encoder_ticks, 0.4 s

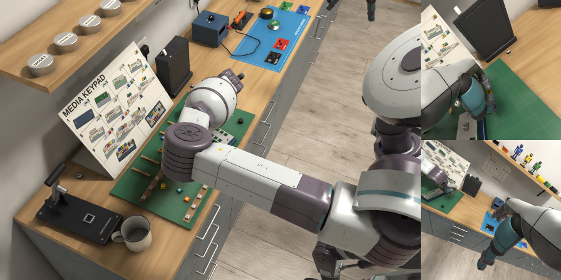R joints 102 132 -47 130 112 -70 12, 327 -561 404, 0 0 -100, 100 -9 0, 119, tips 21 -14 152, 30 130 154, 6 130 155. L joints 119 4 -109 90 52 -69 93, 732 -236 21, 0 0 -100, -99 11 0, 3, tips 24 -40 133, 27 -73 135, 9 -54 88. Torso joints 439. Camera 262 696 1097, 27 -58 -77, -90 -43 1
3208,3546,1517,3523,3321,1248,2181,119,21,-14,152,30,130,154,6,130,155,3400,2095,812,3076,2641,1261,3107,3,24,-40,133,27,-73,135,9,-54,88,439

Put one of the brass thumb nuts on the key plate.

3207,3546,1516,3524,3320,1248,2182,119,21,-14,152,30,130,154,6,130,155,3439,2115,838,3136,2674,1194,3151,0,24,-42,132,28,-69,133,9,-54,83,440
